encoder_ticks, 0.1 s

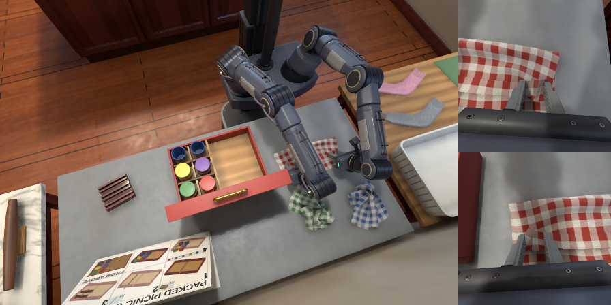R joints -17 74 -23 35 8 112 9, 538 -99 824, -60 0 -80, -1 100 0, 30. L joints -11 73 -3 34 -7 112 16, 541 97 823, -59 0 -80, -1 100 0, 30. Torso joints 410. Base. Camera 759 -421 1730, -37 10 -93, 29 96 -2
1856,2888,1790,2449,2135,3324,2151,30,1919,2878,2012,2440,1963,3321,2230,30,410,0,0,2048

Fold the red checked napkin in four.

1857,2887,1790,2445,2134,3328,2150,30,1919,2878,2012,2433,1963,3328,2229,30,410,0,0,2048
